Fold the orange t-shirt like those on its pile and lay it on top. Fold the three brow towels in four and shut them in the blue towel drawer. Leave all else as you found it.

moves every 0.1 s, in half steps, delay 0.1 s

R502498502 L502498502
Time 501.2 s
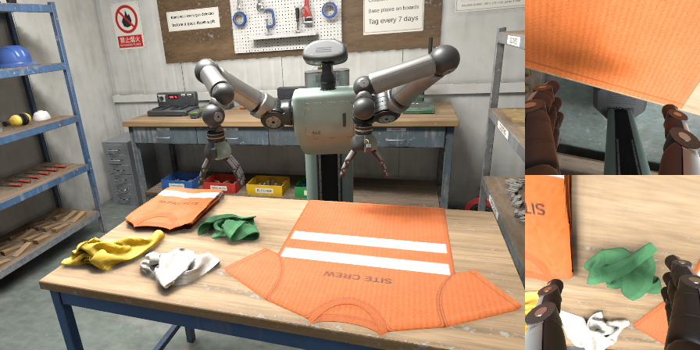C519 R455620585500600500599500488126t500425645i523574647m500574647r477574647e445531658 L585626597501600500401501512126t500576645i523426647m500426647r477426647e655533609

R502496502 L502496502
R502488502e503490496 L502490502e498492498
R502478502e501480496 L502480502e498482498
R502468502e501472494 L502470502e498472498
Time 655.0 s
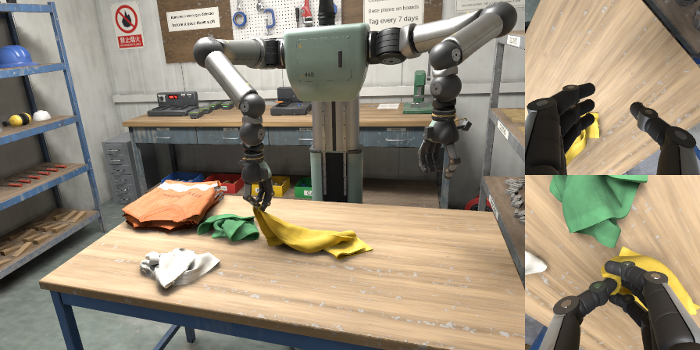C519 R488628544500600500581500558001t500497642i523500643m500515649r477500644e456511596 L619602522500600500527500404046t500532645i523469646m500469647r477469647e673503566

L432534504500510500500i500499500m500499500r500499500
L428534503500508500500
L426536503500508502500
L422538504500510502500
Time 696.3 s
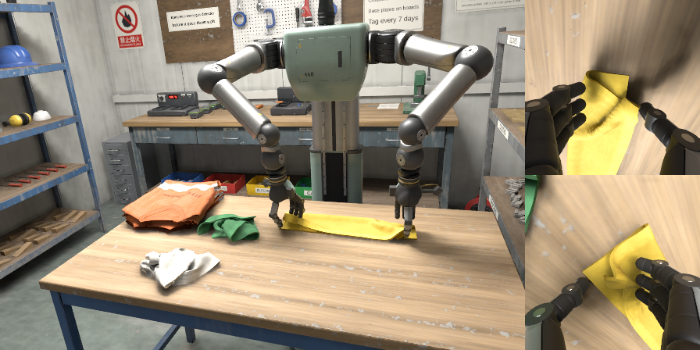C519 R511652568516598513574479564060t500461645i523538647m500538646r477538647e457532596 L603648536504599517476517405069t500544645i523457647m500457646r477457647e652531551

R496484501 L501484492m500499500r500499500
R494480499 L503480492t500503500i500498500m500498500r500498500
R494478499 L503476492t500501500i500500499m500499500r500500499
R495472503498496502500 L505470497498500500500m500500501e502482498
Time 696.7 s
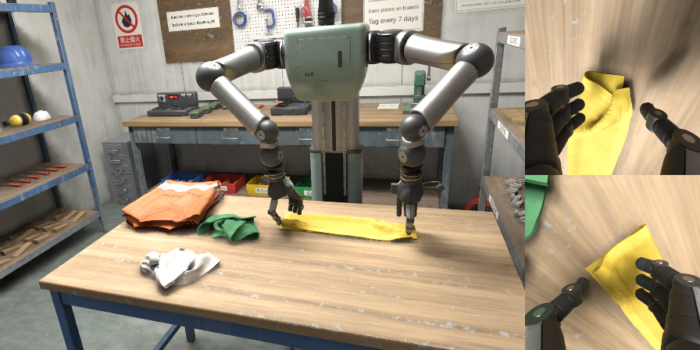C519 R510649568516598513574479564060t500461645i523538647m500538646r477538647e456530596 L604645534504599517476517405073t500546645i523456647m500456646r477456647e652530551

R495466507495492505500 L504466501494500501500t500499500i500501500m500501500e513474504
R494458509492492509500 L506458503491500503500t500498500i500501500r500501500e523476508
R496450509492492509500 L505452505491500503500t500494499i500503500m500504499r500503500
R496444511492490509500e498454502 L505446505491500503500t500498500m500502500
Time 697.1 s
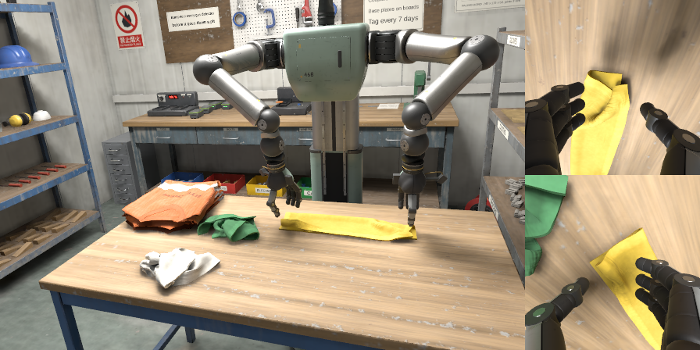C519 R509641569511599510572485568060t500460645i523538647m500538646r477538647e454524597 L605637534503599512476512404071t500545645i523457646m500457647r477457646e656525553

R494440511493490507500e497450504 L504444503491500503500t500498500i500502500
R494444511493490507500e495454505 L504448503489500502500t500493500i500505500m500504500r500505500
R496448511492492509500 L503452505492500501500t500497500i500502500m500503500r500502500
R496456509492492509500 L503458505492500501500t500497500i500502500m500502500r500502500
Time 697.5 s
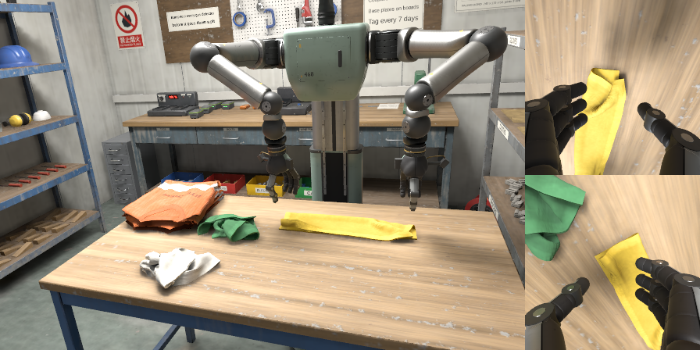C519 R508629570505600504567493574060t500460645i523538647m500538646r477538647e453514598 L606626534501600505475505403063t500541645i523460646m500460646r477460646e663519557

R496468509493490507500 L502468502491500503500m500501500
R497482506495494505500 L501482504494500501500i500501500m500501500r500501500
L500492502
R500498502 L500498502500500500500
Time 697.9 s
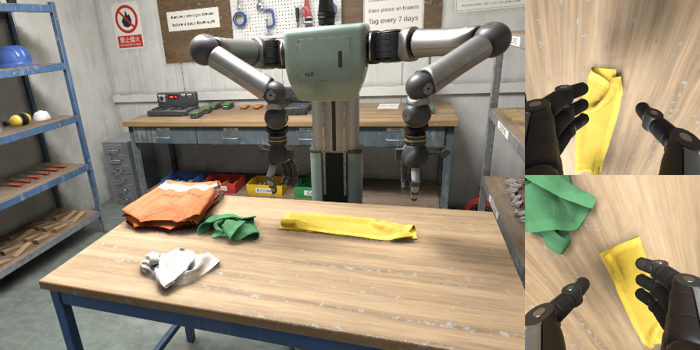C519 R508623571500600500564500577060t500460645i523538647m500538646r477538647e453508598 L606620534500600500475500403061t500540645i523461646m500461646r477461646e667517559

L498498502
hold
hold
hold
R502498502
